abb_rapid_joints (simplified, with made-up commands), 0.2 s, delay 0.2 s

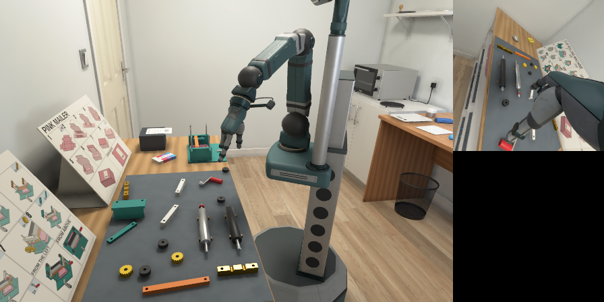R joints -72 -1 112 32 -10, 198 467 167, 10 -3 -99, 17 99 -2, 72, tips 15 -12 123, 16 106 124, 6 44 74. Torso joints 470. Base. Camera -77 1257 527, 31 -86 -39, -94 -35 1
MoveAbsJ [-72.5,-0.7,112.3,31.9,-9.6], v10, fine, tool0;
g_MoveTo 71.9;
Set_thumb [15.3,-12.2,123.0];
Set_index [15.6,105.9,123.6];
Set_middle [5.9,43.6,74.4];
Set_torso [469.9];
Set_base [0.0,0.0,0.0];

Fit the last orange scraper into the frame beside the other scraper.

MoveAbsJ [-72.1,-0.7,112.4,31.8,-9.8], v10, fine, tool0;
Set_thumb [15.5,-12.1,123.3];
Set_index [15.8,105.8,123.7];
Set_middle [5.9,43.4,74.7];
Set_base [3.5,0.1,2.3];
